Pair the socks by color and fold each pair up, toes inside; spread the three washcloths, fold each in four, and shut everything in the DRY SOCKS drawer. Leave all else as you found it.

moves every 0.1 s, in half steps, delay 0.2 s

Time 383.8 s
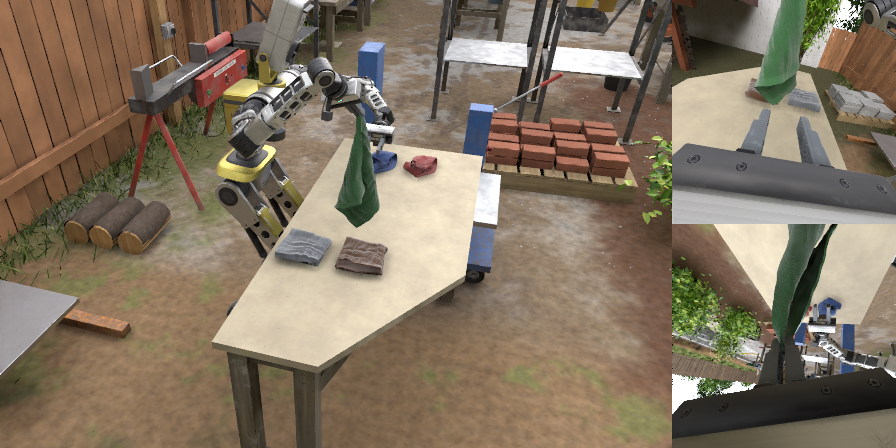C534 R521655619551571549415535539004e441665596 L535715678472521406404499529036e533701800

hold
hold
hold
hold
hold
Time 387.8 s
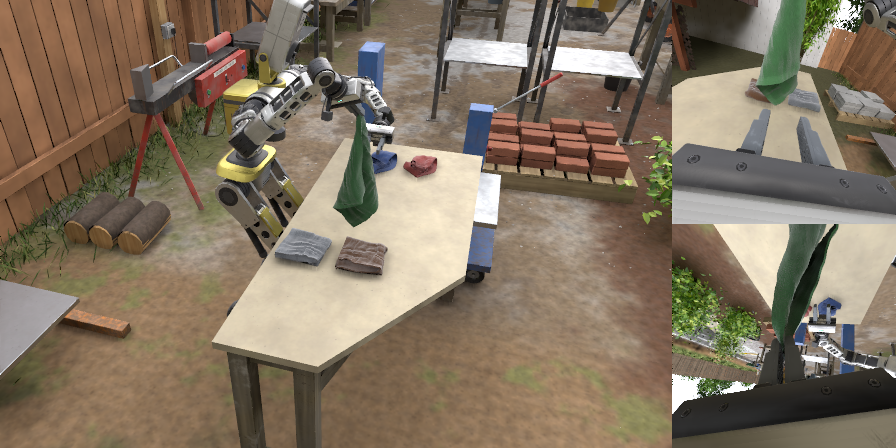C534 R521655619551571549415535539004e441665596 L535715678472521406404499529036e533701800

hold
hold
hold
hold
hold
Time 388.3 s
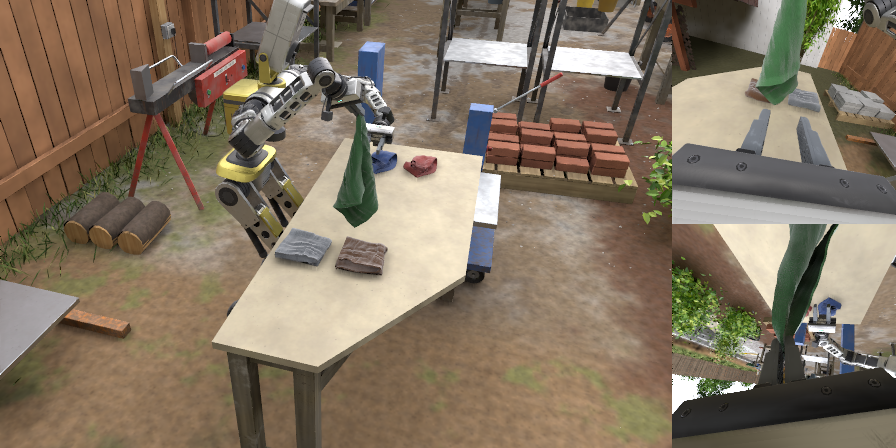C534 R521655619551571549415535539004e441665596 L535715678472521406404499529036e533701800

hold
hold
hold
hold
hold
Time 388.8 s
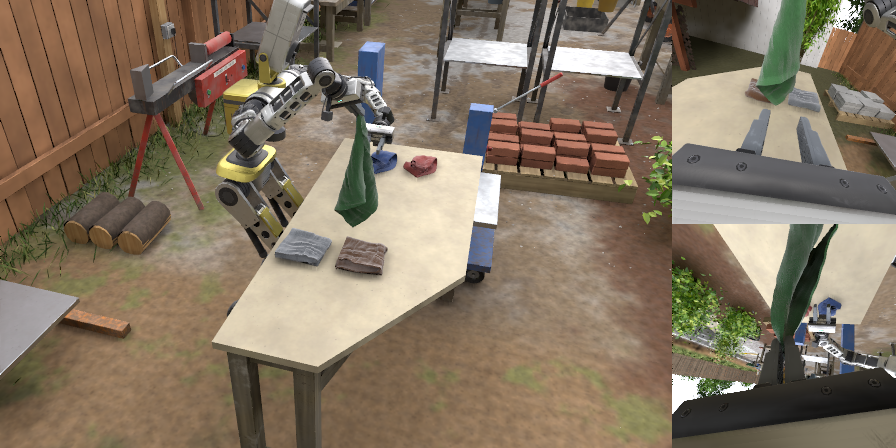C534 R521655619551571549415535539004e441665596 L535715678472521406404499529036e533701800

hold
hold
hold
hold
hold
R500500500500502500500
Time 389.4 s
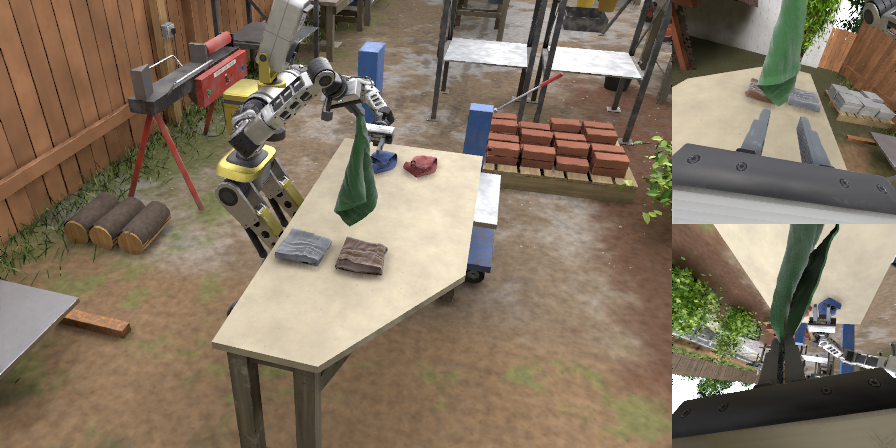C534 R521655619551571549415535539004e441665596 L535715678472521406404499529036e533701800

R498500501500504500500
R498498501500506500500
R498498501500510500500
R498500501500512500500
R498500501500514500500
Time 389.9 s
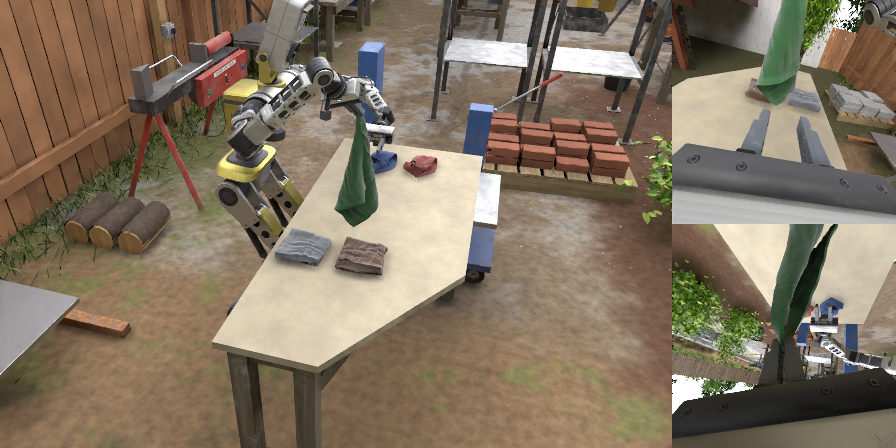C534 R521655619553571547416535541004e440665596 L535715678472521406404499529036e533701800

R497500502500516500500
R497500502500518500500
R497500502500520500500
R497500502500522500500
R498500504500524500500
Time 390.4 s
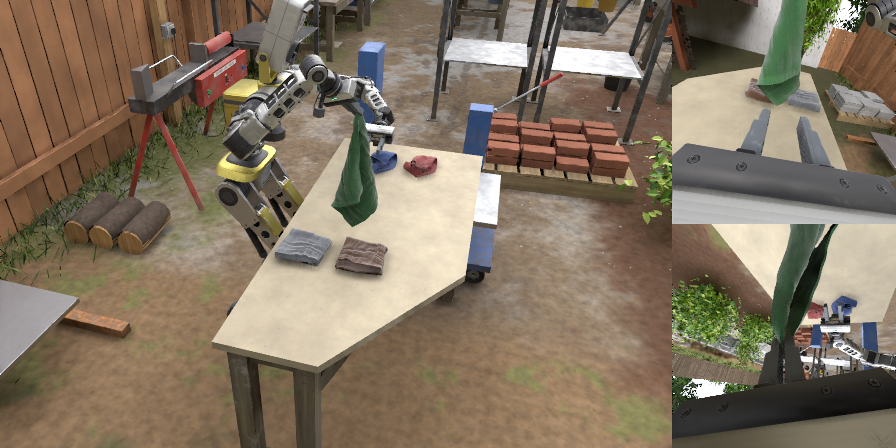C534 R521655619559571538423535553004e437666595 L535715678472521406404500529036e533701800

R495500503500526500500
R495498503500528500500
R495498503502528499500
R496500505502530499500
R495500503500532500500
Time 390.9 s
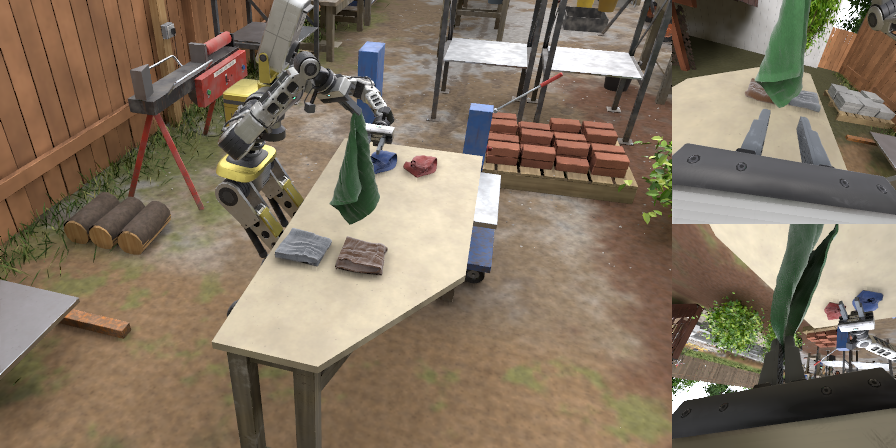C534 R519655620567571523438536570004e433666595 L535715678472521406404499529036e533701800

R495500503500534500500e492488503
R495500503500534500500
R493500504500536500500
R493500504500536500500
R494500506500536500500
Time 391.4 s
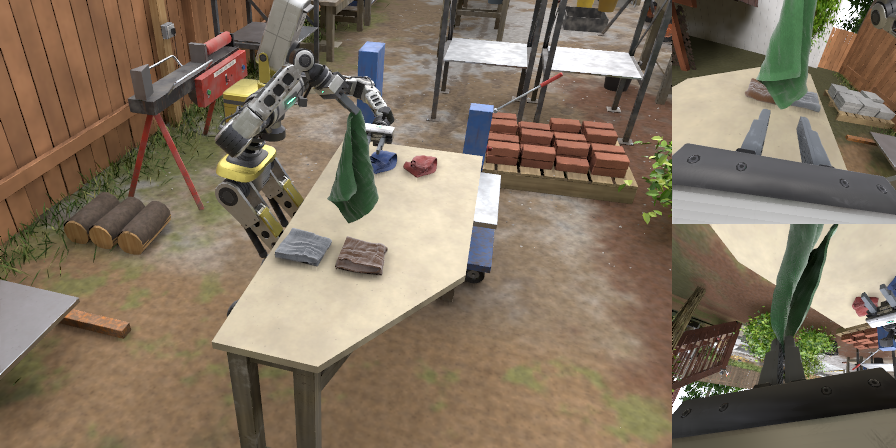C534 R518655621571571503462535585004e431665595 L535715678472521406404500529036e533701800

R494502506500538500500
R493502504500538500500
R493502504500538500500
R493502504500538500500
R496502505500538500500
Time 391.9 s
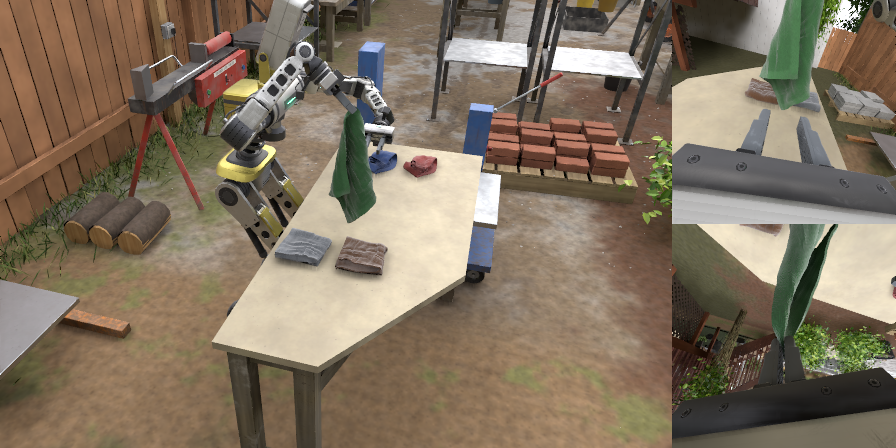C534 R516655623568570479493535593004e435660597 L535715678472521406404499529036e533701800

R494502506500538500500e524468515
R494504506498538501500e519462518
R493504504500538500500e516460521
R493506504500536500500e514460522
R493506504500536500500e514458525
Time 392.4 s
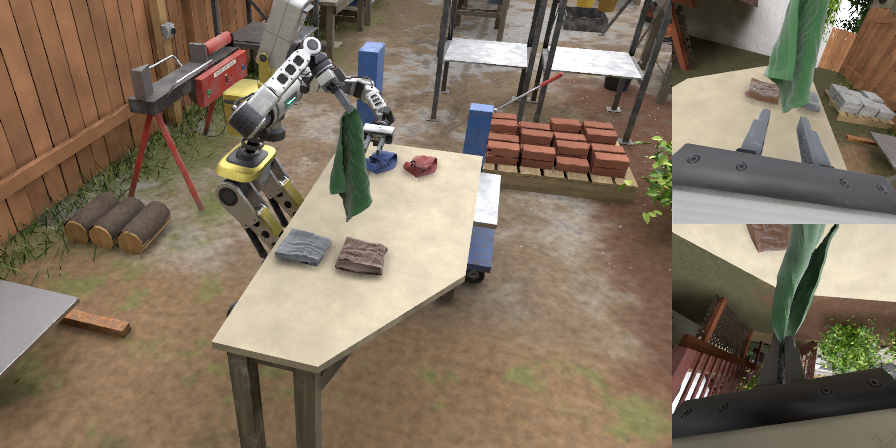C534 R515656624556570456525536590004e441652600 L535715678472521406404499529036e533701800

R494506506500536500500e512458526
R496506505500534500500e511460528
R495508503500532500500e509464528
R495508503500530500500e509464528
R496508505500530500500e509466528
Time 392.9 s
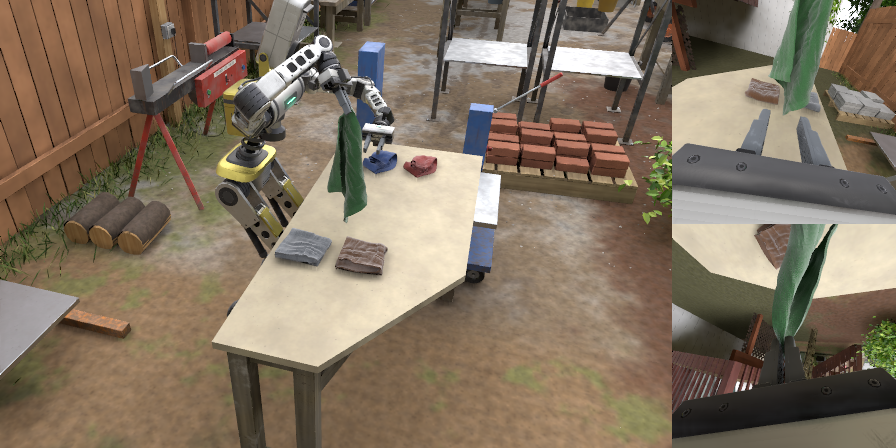C534 R513658625539570441553536577004e445641607 L535715678472521406404499529036e533701800

R496508505501528502500e508466531
R495508503500526500500e505470530
R495508503500524500500e504472528
R495510503500522500500e508478523
R497508502500522500500e510480522
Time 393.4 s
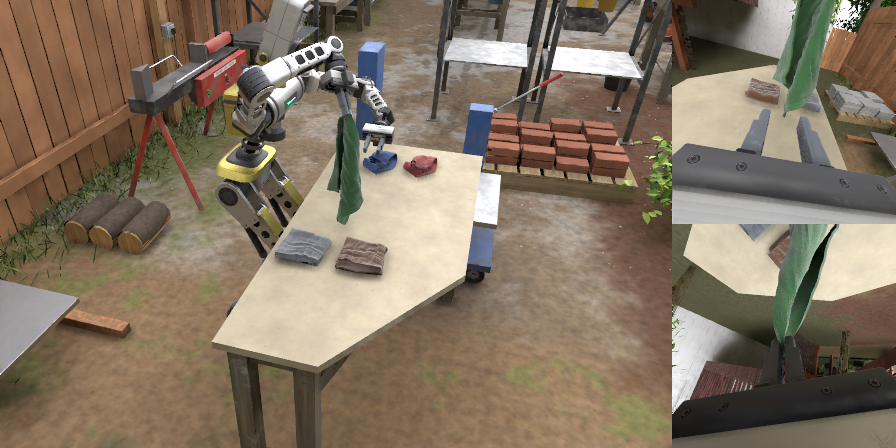C534 R512660626522571433571536561004e447632615 L535715678472521406404499529036e533701800

R497508502500520500500e507482522
R498508504500516500500e506484520
R499506503500514500500
R498506501500512500500
R498506501500510500500
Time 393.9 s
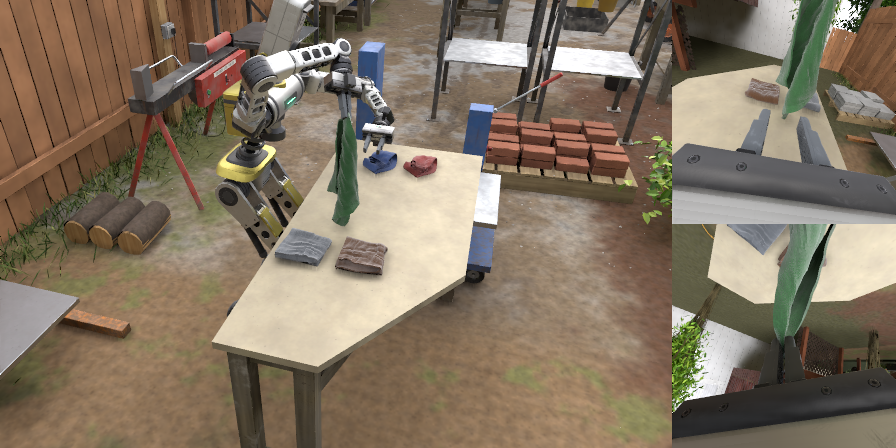C534 R511662627510571430581535547004e449627621 L535715678472521406404500529036e533701800

R498504501500508500500
R498502501500506500500
hold
hold
hold
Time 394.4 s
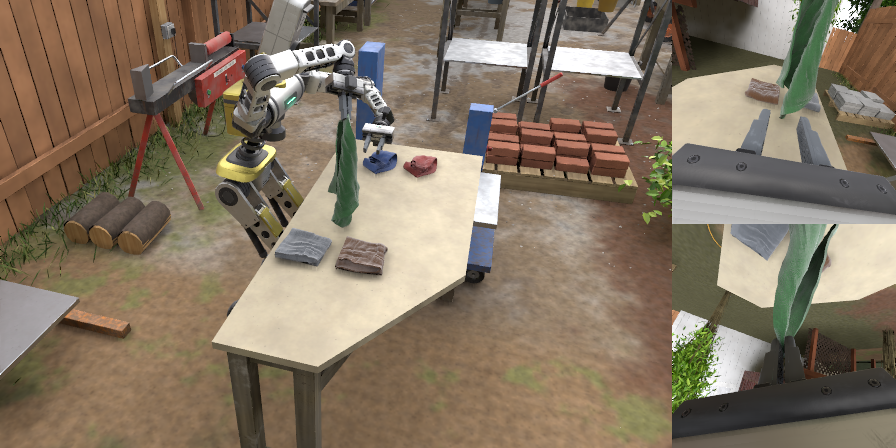C534 R511663627505571429584535541004e451627622 L535715678472521406404499529036e533701800

hold
hold
hold
hold
hold
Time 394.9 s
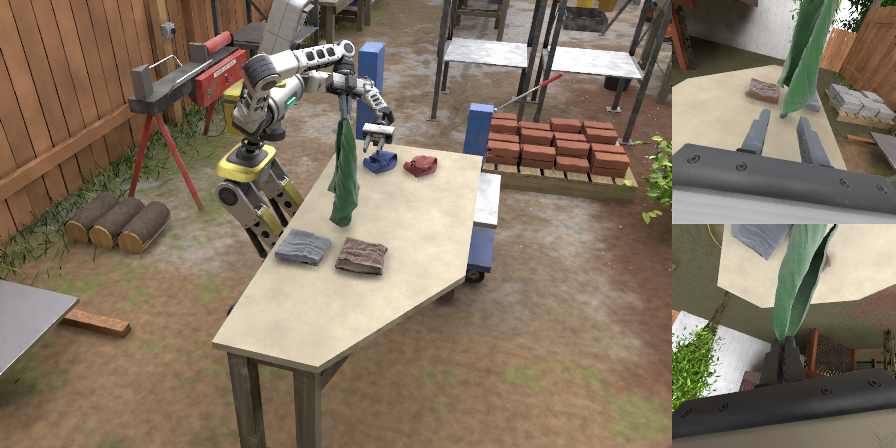C534 R511663627505571429584535541004e451627622 L535715678472521406404499529036e533701800

L502502482499502498500
L507504460499506498500
L509506437500512500500
L507506424500516500500
L503508421500516500500e509524401
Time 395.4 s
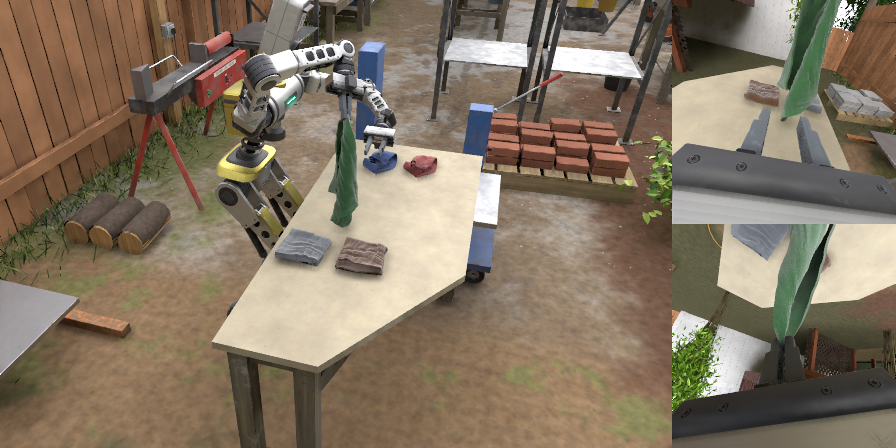C534 R511663627505571429584535541004e451627622 L536715673469520407405500532036e534702795

L500508426500514500500e502520408
L494508432500510500500
L489508436502506499500
L483508442
L481506445500500500500
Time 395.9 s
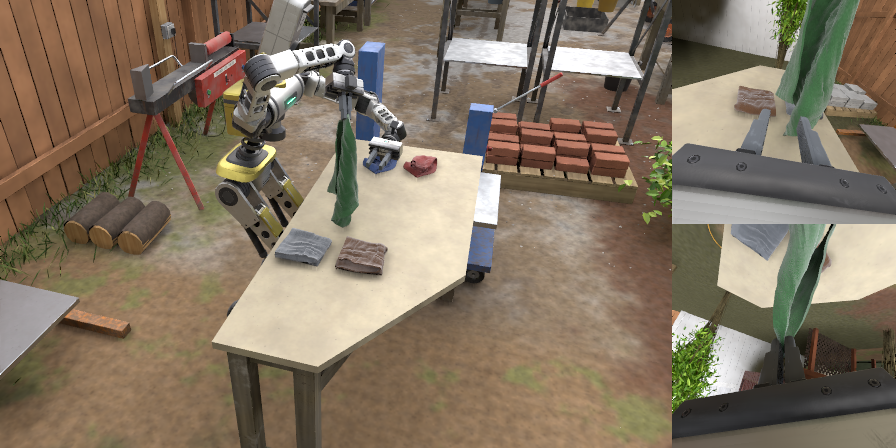C534 R511663627505571429584535541004e451627622 L536717653457520412410500544036e536707771

L476506449
L472506454
L474506467e495496474
L480506480
L489502490
